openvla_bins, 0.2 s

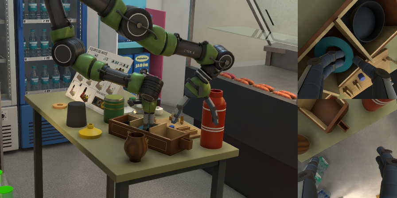R 162 73 1597, -5 96 28, 99 1 14, 126, tips 0 -75 146, 12 74 147, -12 74 147. L -4 108 1829, -5 83 55, -2 -55 83, 16, tips 0 19 145, 12 -14 145, -12 -14 145. Base. Camera 666, 5 -96 -28

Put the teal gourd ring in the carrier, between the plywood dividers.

128 128 128 128 128 128 255 128 128 128 128 128 128 128 128 128 128 128 128 128 128 128 3 128 131 130 128 125 129 128 125 130 128 128 128
